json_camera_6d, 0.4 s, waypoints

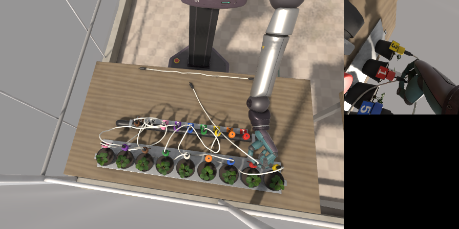R 305 192 734, -53 85 8, 80 52 -30, 0, tips 17 36 105, 19 57 107, 6 45 62, -10 43 56, -22 42 51. Base. Camera 909, -7 -31 -95
{"arm": {"position": [0.305, 0.192, 0.734], "rotation": [0.295, 0.095, 0.951, 0.798, 0.523, -0.300], "gripper": 0.000, "thumb": [0.017, 0.036, 0.105], "index": [0.019, 0.057, 0.107], "middle": [0.006, 0.045, 0.062], "ring": [-0.010, 0.043, 0.056], "little": [-0.022, 0.042, 0.051]}, "base": [0.000, 0.000, 0.000]}

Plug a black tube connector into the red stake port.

{"arm": {"position": [0.304, 0.195, 0.750], "rotation": [0.316, 0.109, 0.942, 0.810, 0.485, -0.328], "gripper": 0.000, "thumb": [0.023, 0.064, 0.084], "index": [0.026, 0.030, 0.084], "middle": [0.006, 0.045, 0.062], "ring": [-0.010, 0.043, 0.055], "little": [-0.022, 0.042, 0.051]}, "base": [0.000, 0.000, 0.000]}
